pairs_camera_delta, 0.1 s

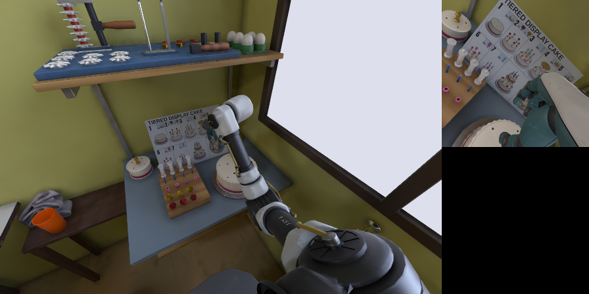R -23 -13 672, 0 76 65, -60 -52 61, 30, tips 15 15 124, 15 78 125, 6 44 75, -10 40 67, -22 39 59. Base. Head -32 40. Camera 699, 0 -76 -65

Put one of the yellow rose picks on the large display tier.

position x=+0 y=+0 z=+0 rotation rx=-0.1 ry=+0.0 rz=+0.0 grip=+1 thumb thumb_x=+0 thumb_y=+0 thumb_z=+0 index index_x=+0 index_y=+1 index_z=+0 middle middle_x=+0 middle_y=+0 middle_z=+0 ring ring_x=+0 ring_y=+0 ring_z=+0 little little_x=+0 little_y=+0 little_z=+0 | base forward=-19 left=+23 turn_left=+0.0
